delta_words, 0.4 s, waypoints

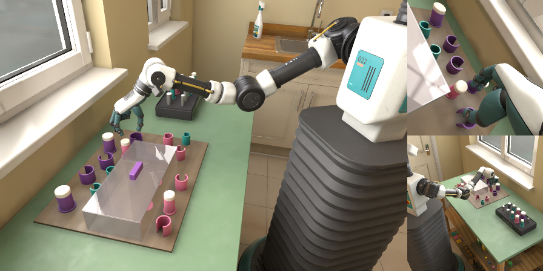R -229 516 801, 1 100 1, -93 1 -38, 45, tips 15 17 124, 24 76 126, 7 77 125, -10 40 66, -22 39 59. Base. Camera 616, 3 55 83, 100 -5 0

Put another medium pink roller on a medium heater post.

R left 10 down 5 near 31 tipleft 1 open 1i500500500m500501500r500500500l500500500 B500500499
